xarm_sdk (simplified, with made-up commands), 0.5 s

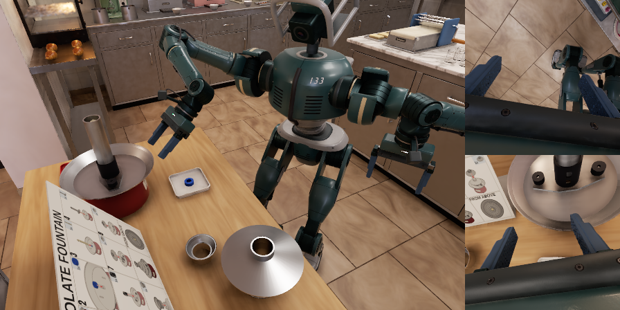R 542 -248 188, 70 -30 -65, -39 -92 0, 76. L 279 359 150, 0 0 -100, 0 -100 0, 110. Base. Camera 1003 349 668, -66 -47 -58, -56 83 -2
right.set_servo_cartesian([542.5, -247.5, 188.5, 179.9, -49.4, -23.1])
right.set_gripper_position(590)
left.set_servo_cartesian([278.9, 359.0, 150.4, 179.8, -0.3, 0.0])
left.set_gripper_position(850)
base.move(0.0, 0.0, 0.0)

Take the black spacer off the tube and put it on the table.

right.set_servo_cartesian([608.9, -343.8, 188.4, 180.2, -49.8, -15.6])
left.set_servo_cartesian([279.0, 358.7, 151.0, 179.9, -0.2, 0.0])
